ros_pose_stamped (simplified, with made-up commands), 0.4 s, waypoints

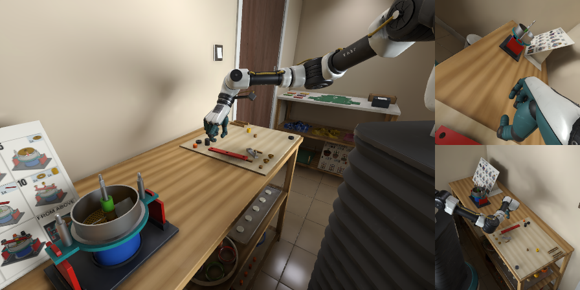R 400 -471 107, 0 0 -100, 66 75 0, 22, tips 16 21 107, 17 72 108, 6 44 74, -10 40 66, -22 39 59. Base. Camera 492 265 425, -11 -90 -41, -99 11 2
pose: {position: {x: 0.4003, y: -0.4713, z: 0.1068}, orientation: {x: 0.354, y: 0.935, z: 0.000, w: 0.001}}
gripper: {position: 0.0220}
thumb: {thumb_x: 0.0162, thumb_y: 0.0211, thumb_z: 0.1067}
index: {index_x: 0.0167, index_y: 0.0725, index_z: 0.1075}
middle: {middle_x: 0.0060, middle_y: 0.0437, middle_z: 0.0743}
ring: {ring_x: -0.0098, ring_y: 0.0402, ring_z: 0.0660}
little: {little_x: -0.0216, little_y: 0.0393, little_z: 0.0595}
base: {forward: 0.0000, left: 0.0000, turn_left: 0.000}

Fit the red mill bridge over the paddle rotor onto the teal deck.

pose: {position: {x: 0.3580, y: -0.5311, z: 0.0657}, orientation: {x: 0.350, y: 0.937, z: 0.001, w: 0.001}}
gripper: {position: 0.0222}
thumb: {thumb_x: 0.0162, thumb_y: 0.0209, thumb_z: 0.1067}
index: {index_x: 0.0159, index_y: 0.0725, index_z: 0.1077}
middle: {middle_x: 0.0060, middle_y: 0.0437, middle_z: 0.0744}
ring: {ring_x: -0.0098, ring_y: 0.0402, ring_z: 0.0661}
little: {little_x: -0.0215, little_y: 0.0393, little_z: 0.0596}
base: {forward: 0.0001, left: 0.0000, turn_left: 0.000}
